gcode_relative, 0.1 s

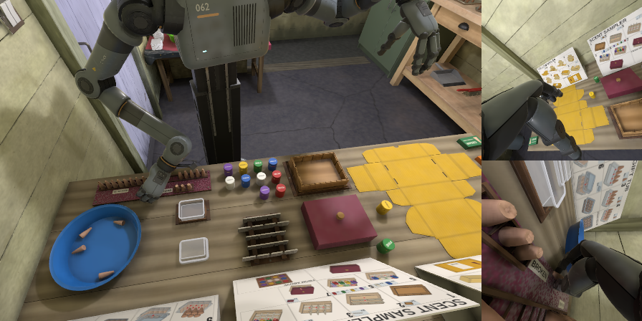R 294 -384 842, -30 -63 -71, 90 -44 1, 1, tips 16 33 124, 25 59 125, 6 43 75, -13 40 67. L 371 420 1226, 1 0 -100, -98 -17 -1, 96, tips 17 13 122, 29 -106 123, 6 -107 125, -18 -107 121. Base. Camera 796 -207 1551, -59 21 -78, 35 94 -1

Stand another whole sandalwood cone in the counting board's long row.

T1 G91 G1 X0.0 Y0.0 Z0.0 A0.0 B0.0 C0.0 S0.3
T1 M100 (index) 0.4 1.0 -0.6
